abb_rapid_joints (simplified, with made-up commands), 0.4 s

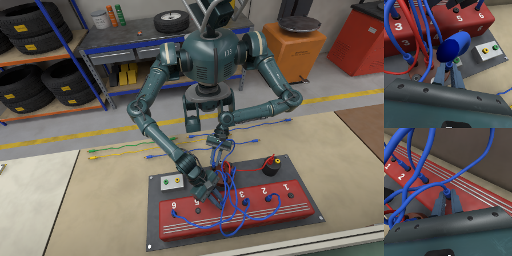R joints 79 29 -93 67 -87 34 -12, 673 -92 137, 51 51 -69, 71 -71 0, 14. L joints 69 17 -92 104 -153 65 69, 490 -74 117, 63 -36 -69, -50 -87 0, 14. Torso joints 415. Base. Camera 870 -172 832, -65 2 -76, 13 99 -8
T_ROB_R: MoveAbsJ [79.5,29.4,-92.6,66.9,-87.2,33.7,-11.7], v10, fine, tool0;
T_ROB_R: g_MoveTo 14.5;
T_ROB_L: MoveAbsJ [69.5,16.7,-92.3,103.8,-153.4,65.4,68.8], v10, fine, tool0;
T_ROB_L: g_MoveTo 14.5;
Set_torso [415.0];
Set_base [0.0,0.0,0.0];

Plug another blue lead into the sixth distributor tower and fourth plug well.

T_ROB_R: MoveAbsJ [77.3,26.9,-92.9,62.5,-86.1,34.6,-14.3], v60, fine, tool0;
T_ROB_R: g_MoveTo 0.5;
T_ROB_L: MoveAbsJ [67.6,15.5,-93.4,99.9,-152.7,63.6,67.6], v60, fine, tool0;
T_ROB_L: g_MoveTo 0.0;
Set_torso [413.7];
